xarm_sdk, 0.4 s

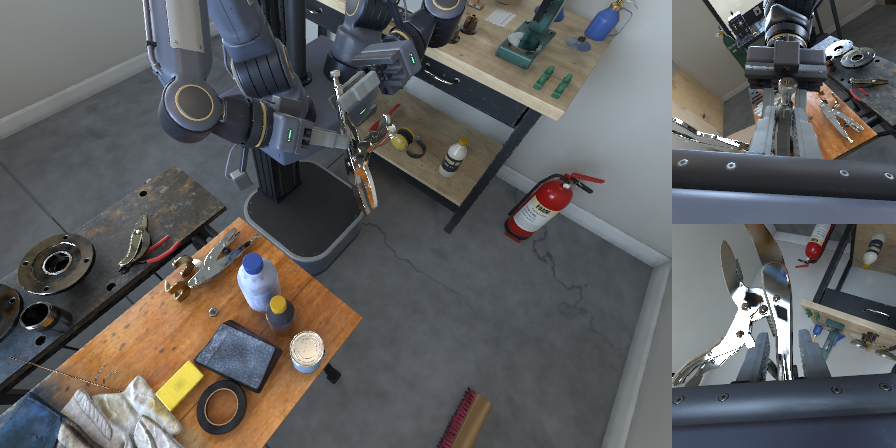R 349 -309 328, 51 76 -41, -83 29 -48, 30. L 332 -278 377, -15 -95 -29, -80 28 -52, 17. Camera 579 -636 717, -28 44 -86, 77 63 7
right.set_servo_cartesian([349.1, -309.4, 328.3, -130.3, 50.6, -66.9])
right.set_gripper_position(233)
left.set_servo_cartesian([331.9, -278.4, 377.2, -118.8, -53.3, -165.1])
left.set_gripper_position(131)

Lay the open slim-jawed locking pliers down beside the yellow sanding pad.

right.set_servo_cartesian([357.2, -296.6, 320.7, -130.1, 50.2, -66.8])
left.set_servo_cartesian([331.8, -278.3, 378.4, -117.9, -52.9, -165.8])
left.set_gripper_position(1)
